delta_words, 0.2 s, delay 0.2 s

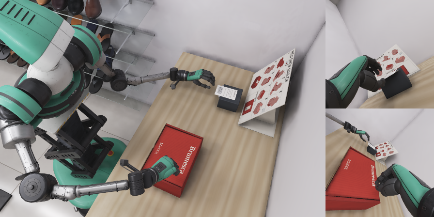R 32 991 441, 28 94 18, 65 -32 69, 0, tips 15 41 124, 22 51 126, 4 49 125, -12 51 122, -28 53 109. L 276 1080 984, 84 44 -33, -41 90 16, 23, tips 15 -32 123, 21 -73 125, 4 -66 125, -13 -69 121, -27 -71 109. Base. Camera 1952, 1 80 60, 100 -1 0

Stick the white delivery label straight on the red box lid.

R right 0t501503499i500497499m500499500r500500500l500500499 L right 33 down 10 near 12 close 2t500501501i500506500m500502500r500504500l500504500 B500500500
